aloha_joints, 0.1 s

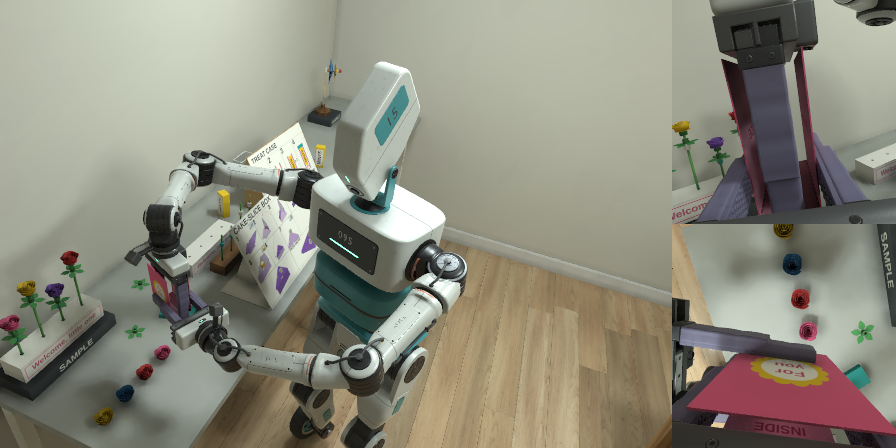R joints 103 44 -92 90 -81 97 46, 501 -240 243, 0 0 -100, 0 -100 0, 94. L joints 75 7 -94 67 8 29 -113, 501 -253 265, 0 -100 0, -100 0 0, 53. Torso joints 388. Base. Camera 934 648 1175, -62 -54 -57, -70 70 10
[1.303, 0.115, -1.647, 1.177, 0.147, 0.512, -1.977, 0.42, 1.789, 0.768, -1.607, 1.566, -1.408, 1.687, 0.805, 0.74, 0.388, 0.000, 0.000, 0.000]

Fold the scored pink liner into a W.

[1.303, 0.115, -1.647, 1.177, 0.147, 0.511, -1.977, 0.42, 1.790, 0.767, -1.607, 1.566, -1.408, 1.687, 0.805, 0.95, 0.388, 0.000, 0.000, 0.000]
